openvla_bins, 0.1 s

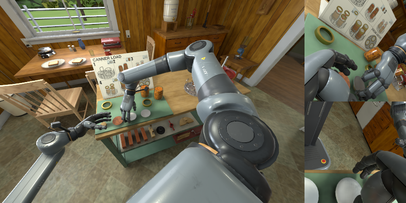R -133 84 640, 0 70 72, -34 67 -66, 80, tips 17 -2 124, 28 95 125, 6 94 124, -13 40 66. L -243 102 538, 98 -3 18, 18 45 -87, 88, tips 17 5 123, 28 -99 124, 6 -100 125, -17 -99 121. Base. Head -37 46. Camera 564, 0 -69 -72

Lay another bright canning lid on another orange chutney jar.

128 130 130 128 128 128 206 128 128 128 128 128 128 128 128 128 128 128 127 128 128 128 128 128 128 234 128 128 128 128 128 128 128 128 128 128 128 128 128 128 128 128 128
